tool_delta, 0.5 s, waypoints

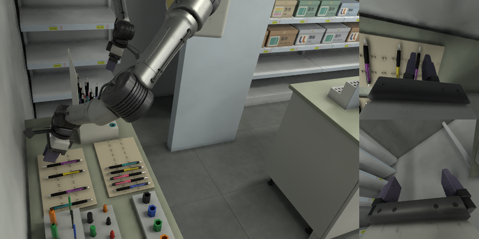R -230 728 1388, -31 95 0, -1 0 -100, 94. L -348 809 817, -40 90 -16, -38 -1 93, 17. Base. Camera 871, 7 59 80, 99 -12 0

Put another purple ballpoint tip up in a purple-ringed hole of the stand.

R500500500 L502499509500500500500 B500500500
